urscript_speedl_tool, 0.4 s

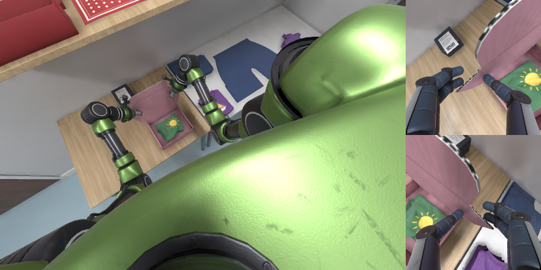R -184 674 512, -48 79 38, 23 -30 92, 35, tips 0 -27 146, 12 25 146, -12 26 146. L -394 673 367, -19 79 58, 95 30 -9, 34, tips 0 26 145, 12 -26 146, -12 -25 146. Base. Camera 1709, 0 95 31, 100 0 0

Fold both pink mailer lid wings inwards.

speedl(in_tool([0.002, -0.010, 0.002, 0.04, -0.05, 0.42]), a=5) # right
rq_move(185) # right
set_thumb([0.000, 0.000, 0.000]) # right
set_index([0.000, 0.000, 0.000]) # right
set_middle([0.000, 0.000, 0.000]) # right
speedl(in_tool([0.001, 0.008, 0.001, -0.04, -0.05, -0.40]), a=5) # left
rq_move(186) # left
set_thumb([0.000, 0.000, 0.000]) # left
set_index([0.000, 0.000, 0.000]) # left
set_middle([0.000, 0.000, 0.000]) # left
set_base([0.000, 0.000, 0.000])
